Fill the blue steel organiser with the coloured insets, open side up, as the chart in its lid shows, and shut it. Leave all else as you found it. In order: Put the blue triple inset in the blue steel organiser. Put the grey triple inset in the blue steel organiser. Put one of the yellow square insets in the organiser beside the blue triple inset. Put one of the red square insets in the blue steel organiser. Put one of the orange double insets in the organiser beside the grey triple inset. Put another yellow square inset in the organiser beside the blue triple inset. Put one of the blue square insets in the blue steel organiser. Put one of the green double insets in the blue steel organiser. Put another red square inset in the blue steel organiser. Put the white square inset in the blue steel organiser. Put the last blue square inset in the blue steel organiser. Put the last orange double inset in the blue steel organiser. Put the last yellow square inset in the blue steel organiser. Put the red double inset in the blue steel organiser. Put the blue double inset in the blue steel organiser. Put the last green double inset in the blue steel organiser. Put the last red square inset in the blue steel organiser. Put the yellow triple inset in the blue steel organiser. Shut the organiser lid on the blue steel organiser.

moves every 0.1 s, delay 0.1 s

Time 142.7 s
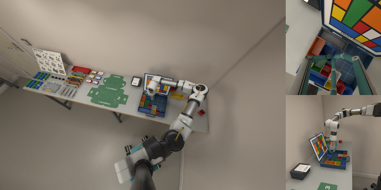C560 R517760391501598519597504476000t500493698i505503698m496503698e594659344 E475560

hold
hold
R500500498
hold
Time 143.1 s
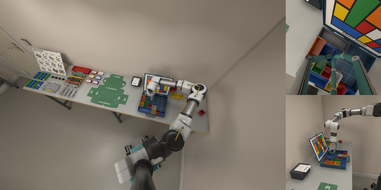C560 R517762391501598519597504476000t500493698i505503698m496503698e593659345 E475560

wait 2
R500501499500499499500
R500504499501498499500
R500506499
R500507498t500514495m517486491
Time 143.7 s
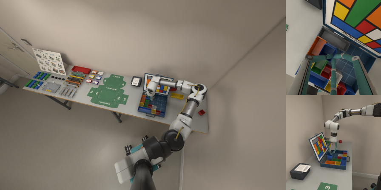C560 R517762391501598519597503477000t500493698i505503698m496503698e593660345 E475560

R500506498
R499505499
R499504499
R499503498
